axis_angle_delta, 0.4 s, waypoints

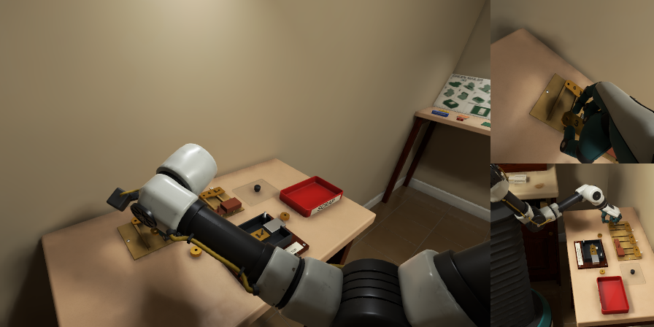R 585 -250 909, -1 1 -100, 90 -43 -1, 11, tips 18 29 107, 18 66 107, 6 45 63, -10 42 56, -22 42 51. Base. Camera 276 65 1313, 33 -82 -47, -90 -42 9

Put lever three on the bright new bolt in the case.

position: -8.5 -4.6 1.2; rotation: -0.90 0.44 -0.05 0.7; gripper: 0.0; thumb: 0.0 1.1 -0.5; index: 0.1 -1.0 -0.4; middle: 0.0 0.0 0.0; ring: 0.0 0.1 0.0; little: 0.0 0.0 0.0
base: 0.0 0.0 0.0
